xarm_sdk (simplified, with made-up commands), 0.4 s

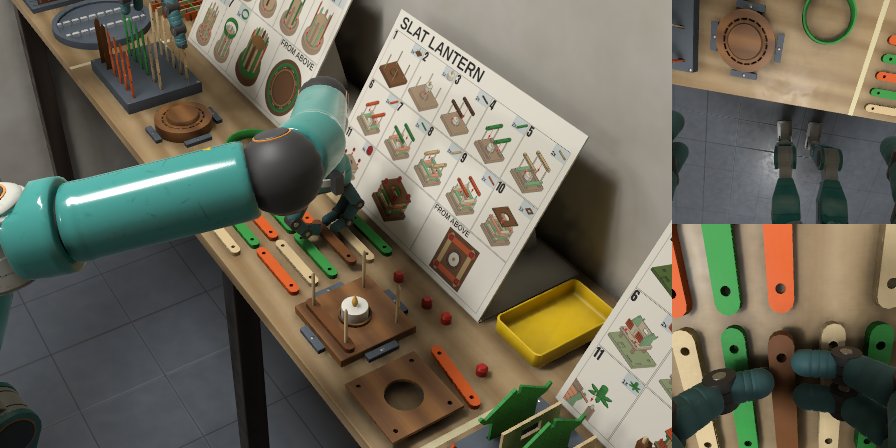R 575 -207 18, 0 0 -100, 99 -12 0, 10, tips 0 -15 129, 12 13 131, -12 13 130. L 509 129 263, 0 0 -100, 0 -100 0, 126, tips 0 75 145, 12 -74 147, -12 -74 147. Base. Camera -110 -1078 953, 49 60 -64, 77 -63 0
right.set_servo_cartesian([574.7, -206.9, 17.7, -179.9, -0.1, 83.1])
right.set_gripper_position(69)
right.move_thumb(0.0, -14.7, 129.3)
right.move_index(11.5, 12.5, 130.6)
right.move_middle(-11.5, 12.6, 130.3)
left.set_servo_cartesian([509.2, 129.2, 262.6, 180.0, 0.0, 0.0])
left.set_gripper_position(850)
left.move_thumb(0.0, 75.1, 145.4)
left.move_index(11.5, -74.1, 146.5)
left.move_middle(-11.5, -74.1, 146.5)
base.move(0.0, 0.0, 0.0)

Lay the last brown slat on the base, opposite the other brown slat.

right.set_servo_cartesian([571.9, -233.3, 102.8, -179.9, -0.1, 83.1])
right.set_gripper_position(0)
right.move_thumb(0.0, -11.2, 127.2)
right.move_index(11.5, 9.5, 129.6)
right.move_middle(-11.5, 10.6, 129.3)
left.set_servo_cartesian([509.0, 129.5, 262.6, 180.0, 0.0, 0.0])
